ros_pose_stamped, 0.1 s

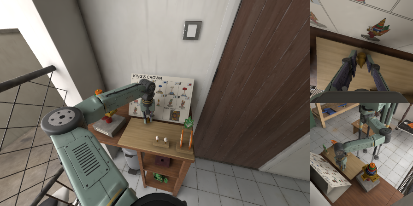R 739 92 41, 0 1 -100, 13 -99 -1, 24. Camera 242 7 567, 79 7 -61, 8 -100 0
pose: {position: {x: 0.7388, y: 0.0920, z: 0.0411}, orientation: {x: -0.998, y: -0.065, z: 0.000, w: 0.004}}
gripper: {position: 0.0244}

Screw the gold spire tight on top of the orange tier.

pose: {position: {x: 0.7385, y: 0.0960, z: 0.0751}, orientation: {x: -0.998, y: -0.065, z: 0.001, w: 0.004}}
gripper: {position: 0.0143}
